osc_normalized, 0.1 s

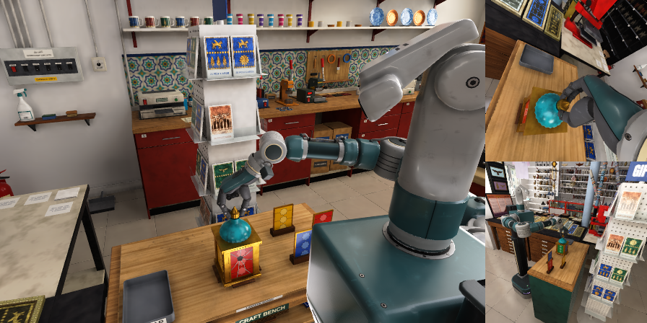R 484 181 1025, 2 0 -100, 20 98 0, 20, tips 14 29 124, 24 64 126, 6 63 125, -10 43 56, -22 42 51. Base. Camera -198 266 1482, 91 -15 -40, -17 -99 -2

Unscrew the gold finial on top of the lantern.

[0.000, 0.000, 0.000, 0.003, -0.002, 0.287, 0.91, 0.000, 0.000, 0.000, 0.000, 0.000, 0.000, 0.000, 0.000, 0.000, 0.000, 0.000, 0.000, 0.000, 0.000, 0.000, 0.000, 0.000, 0.000]
